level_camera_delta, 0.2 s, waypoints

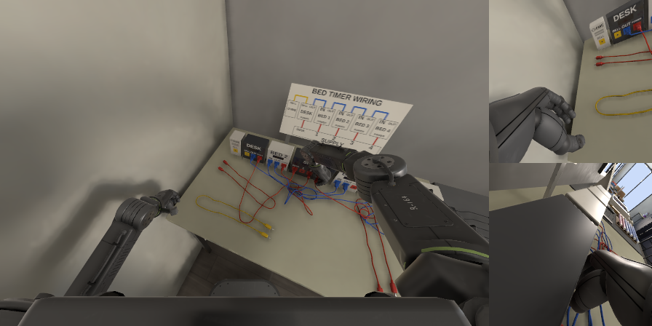R 351 659 440, -8 99 6, 92 10 -38, 8, tips 15 27 104, 20 48 106, 4 48 106, -10 41 101, -23 41 92. L -260 584 272, 14 99 3, 17 0 -99, 28, tips 13 -19 104, 17 -60 105, 3 -59 105, -11 -60 102, -23 -62 91. Base. Head 0 50. Camera 705, 0 77 64, 100 0 0

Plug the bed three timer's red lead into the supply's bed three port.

R503500506501499498492t502529486i496482492m500491495r500497499l500501500 L501500500500500500501t500500500i500500500m500500499 B500500500 E500500
